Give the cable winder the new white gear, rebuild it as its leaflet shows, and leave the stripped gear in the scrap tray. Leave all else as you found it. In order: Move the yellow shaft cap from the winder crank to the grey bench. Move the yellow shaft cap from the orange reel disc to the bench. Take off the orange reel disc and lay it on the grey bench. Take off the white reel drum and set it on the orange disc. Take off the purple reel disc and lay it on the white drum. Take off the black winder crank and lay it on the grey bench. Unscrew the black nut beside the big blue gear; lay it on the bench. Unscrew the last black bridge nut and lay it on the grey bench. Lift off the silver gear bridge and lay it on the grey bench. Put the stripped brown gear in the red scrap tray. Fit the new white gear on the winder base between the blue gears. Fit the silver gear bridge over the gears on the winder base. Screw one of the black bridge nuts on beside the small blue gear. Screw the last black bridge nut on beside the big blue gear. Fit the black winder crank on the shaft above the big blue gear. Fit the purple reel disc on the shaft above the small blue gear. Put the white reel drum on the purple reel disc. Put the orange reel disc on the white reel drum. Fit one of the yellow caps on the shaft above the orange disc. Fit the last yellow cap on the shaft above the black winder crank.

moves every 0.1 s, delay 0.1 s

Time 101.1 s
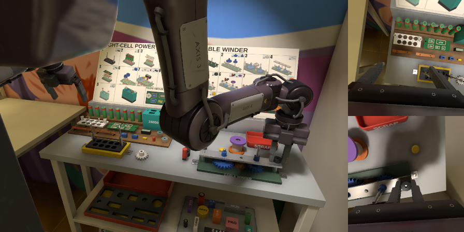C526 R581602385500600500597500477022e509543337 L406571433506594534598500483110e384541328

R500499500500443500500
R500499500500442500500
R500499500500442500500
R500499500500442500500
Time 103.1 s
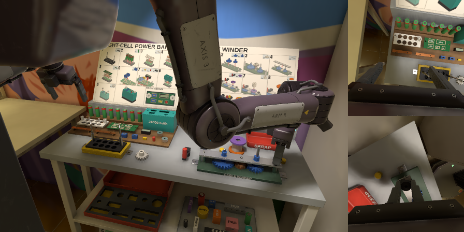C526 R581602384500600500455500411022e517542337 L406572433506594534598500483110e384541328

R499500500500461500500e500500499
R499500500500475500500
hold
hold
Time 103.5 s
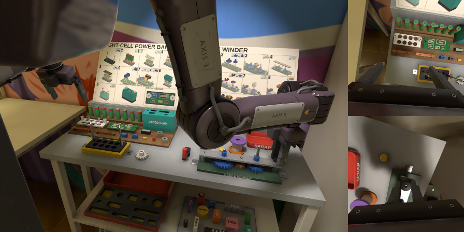C526 R581602385500600500515500401022e517542337 L406571433506594534598500483110e384541328

R499500500500500500510
hold
hold
hold
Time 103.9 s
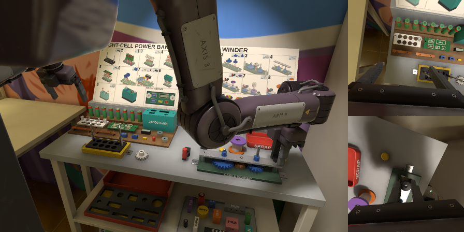C526 R581602385500600500518500402022e517542337 L406571433506594534598500483110e384541328

hold
hold
R499498498501503500500
R499498499501513500500
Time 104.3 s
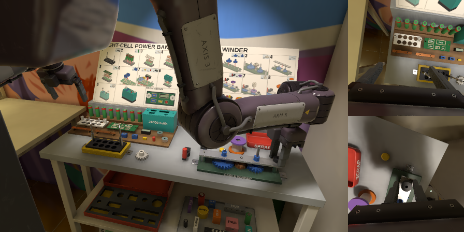C526 R581602385500600500517500401032e517542337 L406571433506594534598500483110e384541328

R499499500500526500500
R499499499500541500500
R499499499500552500500
R499499499500557500500
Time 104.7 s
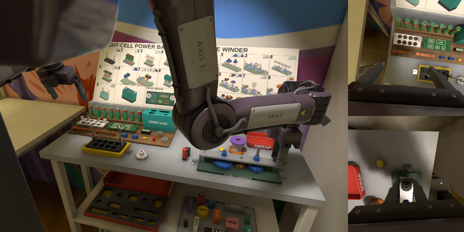C526 R581602385500600500478500402032e514543337 L406571433506594534598500483110e384541328

R499499499500558499500
R499499499500558499500
R499499499500557500500
R499499500500557500500
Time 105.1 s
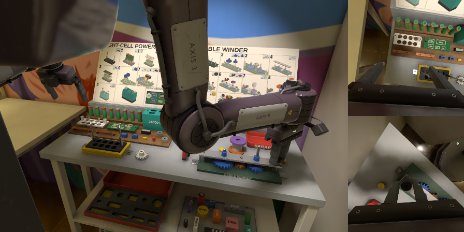C526 R581602385500600500410500456032e509544335 L406571433506594534598500483110e384541328

R500499500500558500500
R499499499500558500500
R499499499500558500500
R499499499500558500500
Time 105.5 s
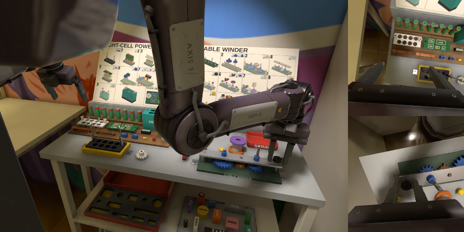C526 R581602385500600500409500542032e506544334 L406571433506594534598500483110e384541328

R499499499500557500500
R499499499500557500500
R500499499500558500500
R500499499500558500500
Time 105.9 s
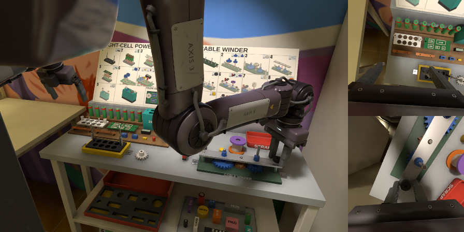C526 R581602385500600500476500597032e506544334 L406571433506594534598500483110e384541328

R499499499500558500500
R499499499500558500500
R499499499500558500500
R500499500500558500500
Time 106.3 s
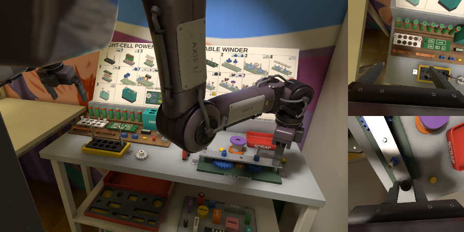C526 R581602385500600501561500579032e508544336 L406571433506594534598500483110e384541328

R499500499499557500500
R499499499499557500500
R500499499500558500500
R499499500500558500500e504498509
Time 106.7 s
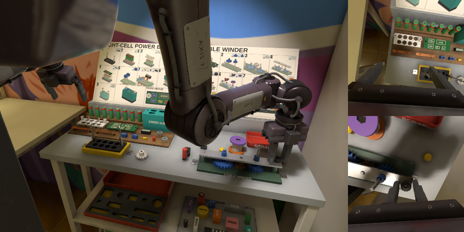C526 R581602385500600500600500502032e512543340 L406571433506594534598500483110e384541328

R499499499500557500500e502499502
R499499498500557500500e501500500
R499499499500556500500e501500501
R499499499500546500500
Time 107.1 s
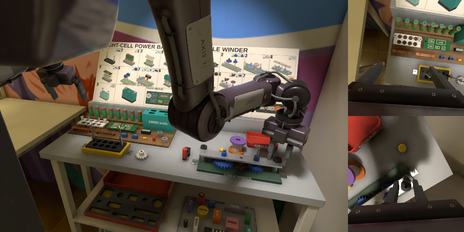C526 R581602385500600500564500423032e513542342 L406571433506594534598500483110e384541328

R500499500500533500500e501499502
R500499500500517500500
hold
R499498499500501499500
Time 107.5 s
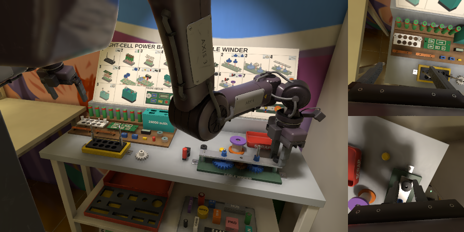C526 R581602385500600500517500402032e513542343 L406571433506594534598500483110e384541328

hold
hold
R499499499500499500468
hold
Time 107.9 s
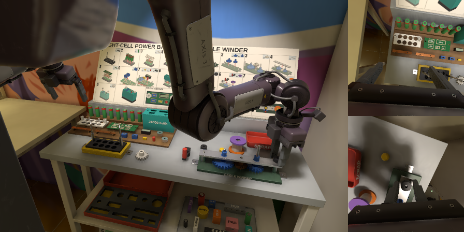C526 R581602385500600500516500401032e513542343 L406571433506594534598500483110e384541328

R499499499500500500500
hold
hold
hold
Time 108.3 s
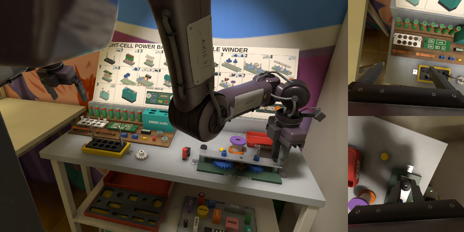C526 R581602384500600500517500401023e513542342 L406571433506594534598500483110e384541328

R499499500500498500500
R499499500500488500500
R499499500500476500500
R499499500500462500500
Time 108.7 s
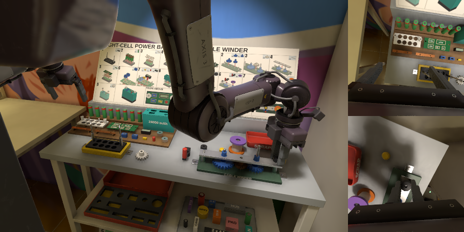C526 R581602384500600500524500403022e513542342 L406571433506594534598500483110e384541328

R499499500500450500500
R499499500500446500500
R499499499500445500500
R499500499500445500500
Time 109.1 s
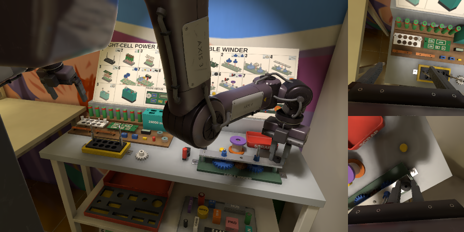C526 R581602385500600500581500442022e510543338 L406571433506594534598500483110e384541328

R499500499500446500500
R500500499500445500500
R500500500500445500500
R500500500500446500500
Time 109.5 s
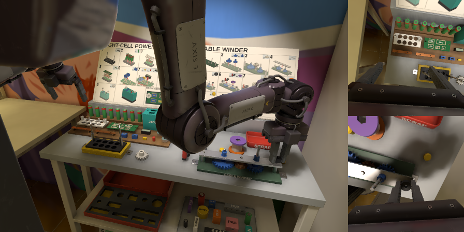C526 R581602385500600500597500523022e508544335 L405571433506594534598500483110e384541328

R500500500500445500500
R500500500500445500500
R500500500500445500500
R500500500500445500500
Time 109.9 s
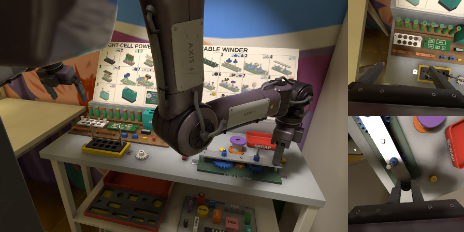C526 R581602385500600500547500588022e506544334 L405571433506594534598500483110e384541328

R500500500500445500500
R500500500500445500500
R500500500500446500500
R500500500500446500500
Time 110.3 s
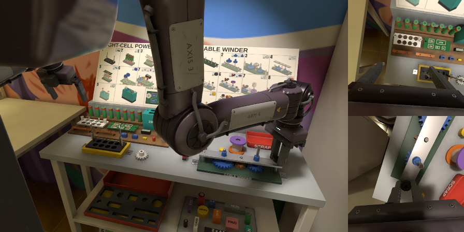C526 R581602384500600500464500593022e507544334 L406571433506594534598500483110e384541328

R500500500500445500500
R500500500500445500500e512498505
R500500500500445500500
R500500500500445500500
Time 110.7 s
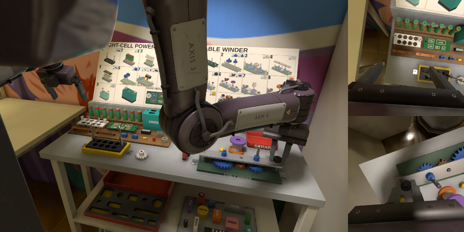C526 R581602384500600500406500535022e510543336 L406571433506594534598500483110e384541328

R500500500501446500500
R500500500501445500500
R500500500500445500500e513497501
R499500500500445500500e507499500
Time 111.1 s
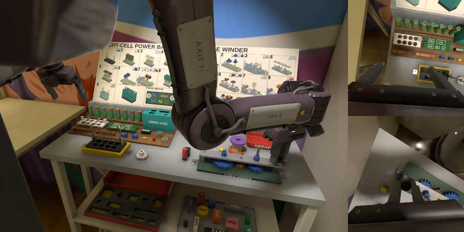C526 R581602384500600500412500452022e515542337 L406571433506594534598500483110e384541328

R499500500500446500500e503500499
R499500500500445500500e501500499
R499500500500445500500e500500499
R499500500500445500500e501500500
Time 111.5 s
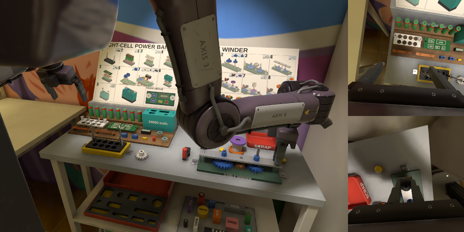C526 R581602384500600500478500403022e517542337 L406571433506594534598500483110e384541328

R499500500500447500500e501500500
R499500500500457500500e501500499
R499500499500469500500
R499499499500484500500e500500501
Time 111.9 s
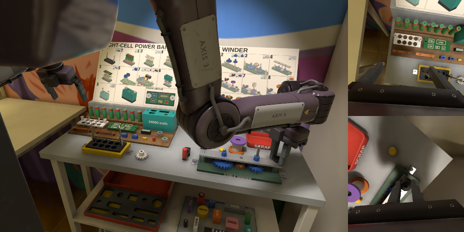C526 R581602385500600500552500415022e516542337 L406571433506594534598500483110e384541328

R499497499
hold
R500497499500500500500
hold
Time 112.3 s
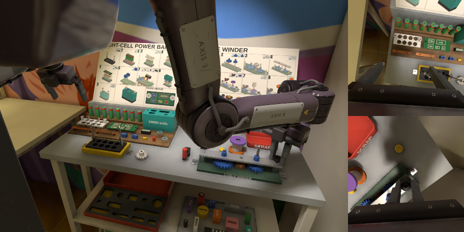C526 R581601385500600500564500423022e516542338 L406571433506594534598500483110e384541328

R499499499
hold
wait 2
R499498499
hold
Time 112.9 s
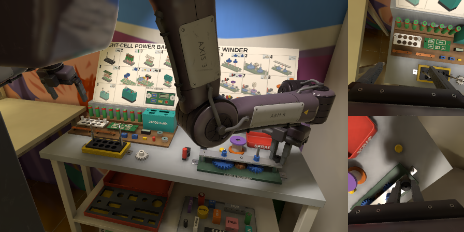C526 R581601384500600500564500423022e516542338 L406571433506594534598500483110e384541328

hold
hold
R499495500
R499492500e492500506
R499490500
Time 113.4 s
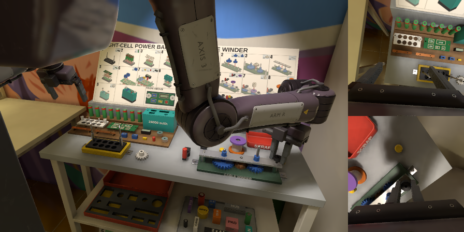C526 R581600385500600500564500423022e515542339 L406571433506594534598500483110e384541328

R499490501500503500500
R499493508500513500500
R500498518500524500500
R501500527500535499500
